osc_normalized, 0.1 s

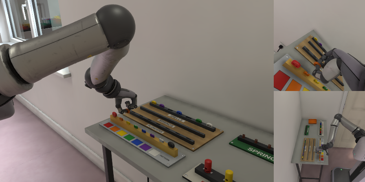R 483 -46 835, 11 0 -99, 99 -4 11, 0, tips 14 30 90, 16 46 92, 5 37 57, -8 35 50. Base. Camera 8 -771 1265, 54 75 -38, 80 -60 -5

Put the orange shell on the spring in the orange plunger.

[-0.020, 0.005, -0.015, 0.000, 0.000, 0.000, 1.00, 0.000, 0.000, 0.000, 0.000, 0.000, 0.000, 0.000, 0.000, 0.000, 0.000, 0.000, 0.000, 0.000, 0.000, 0.000]
